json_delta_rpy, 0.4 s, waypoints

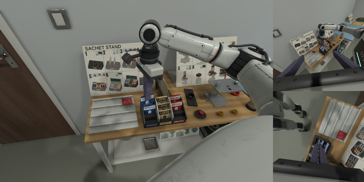R 421 -281 181, -10 4 -99, 98 -19 -10, 3. L 333 82 463, 34 -78 -53, -90 -43 7, 128. Base. Camera 139 -44 570, 60 -39 -70, -54 -84 0

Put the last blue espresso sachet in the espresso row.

{"right": {"position": {"x": -17.9, "y": -14.5, "z": -30.4}, "rotation": {"roll": -0.4, "pitch": 3.9, "yaw": -12.4}, "grip": 0.05}, "left": {"position": {"x": -0.2, "y": 0.1, "z": 0.0}}}
